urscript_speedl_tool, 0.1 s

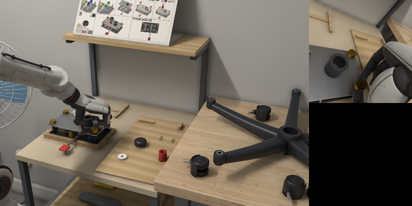R -220 727 1231, 3 100 2, 83 -4 55, 11, tips 25 43 154, 25 88 157, 9 63 98, -14 58 89, -31 57 79. Base. Camera 785, 0 44 90, 100 -1 0

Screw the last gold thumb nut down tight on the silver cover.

speedl(in_tool([0.000, 0.000, 0.000, 0.00, 0.00, 0.00]), a=5)
rq_move(226)
set_thumb([-0.038, 0.008, -0.001])
set_index([0.038, -0.006, 0.000])
set_middle([0.000, 0.000, 0.000])
set_ring([0.000, 0.000, 0.000])
set_little([0.000, 0.000, 0.000])
set_base([0.000, 0.000, 0.00])
